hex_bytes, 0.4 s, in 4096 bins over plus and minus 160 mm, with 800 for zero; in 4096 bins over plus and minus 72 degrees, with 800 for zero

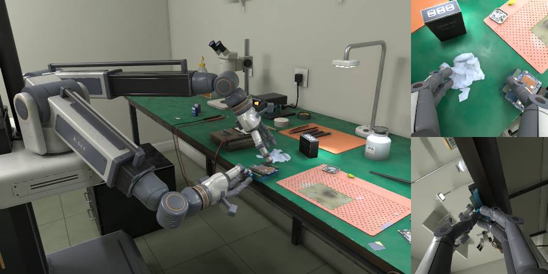R 95 393 765, 76 0 65, -23 93 27, 0, tips 0 -10 146, 12 9 146, -12 2 144. L 182 371 884, 52 85 -10, -22 3 -97, 98, tips 0 58 146, 12 -56 147, -12 -56 147. Camera 409, -1 34 94, 100 4 0

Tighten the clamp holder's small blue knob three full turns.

81C7C4801802801D41FFB8008008008008008008008008008008008008008008003C3800800800800800800800800800
